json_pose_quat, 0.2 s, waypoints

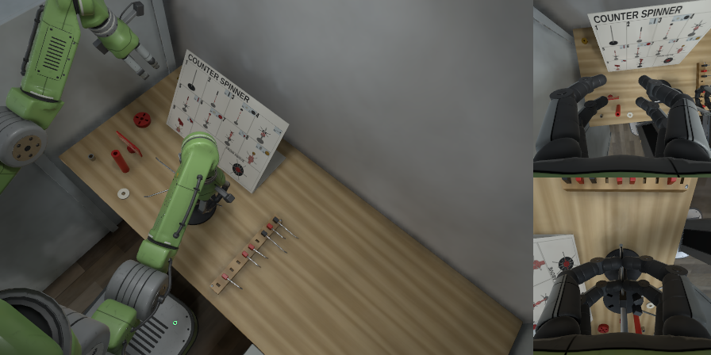R 487 -123 1007, -1 -5 -100, -99 10 1, 0, tips 18 -7 131, 18 7 131, -18 7 131, -18 -7 131. L 624 178 1236, 33 -9 -94, -26 -97 0, 44, tips 18 30 147, 18 -30 146, -18 -30 146, -18 30 146. Base. Camera 224 -389 1938, 40 17 -90, 54 -84 8
{"right": {"position": [0.487, -0.123, 1.007], "rotation": [0.022, 0.670, -0.742, 0.015], "gripper": 0.000, "thumb": [0.018, -0.007, 0.131], "index": [0.018, 0.007, 0.131], "middle": [-0.018, 0.007, 0.131], "ring": [-0.018, -0.007, 0.131]}, "left": {"position": [0.624, 0.178, 1.236], "rotation": [0.023, 0.977, -0.127, 0.172], "gripper": 0.044, "thumb": [0.018, 0.030, 0.147], "index": [0.018, -0.030, 0.146], "middle": [-0.018, -0.030, 0.146], "ring": [-0.018, 0.030, 0.146]}, "base": [0.000, 0.000, 0.000]}

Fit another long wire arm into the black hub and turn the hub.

{"right": {"position": [0.487, -0.120, 1.002], "rotation": [0.023, 0.670, -0.742, 0.012], "thumb": [0.018, 0.002, 0.125], "index": [0.018, -0.007, 0.122], "middle": [-0.018, -0.007, 0.122], "ring": [-0.018, 0.008, 0.121]}, "left": {"thumb": [0.018, 0.030, 0.146], "middle": [-0.018, -0.030, 0.147], "ring": [-0.018, 0.030, 0.147]}}
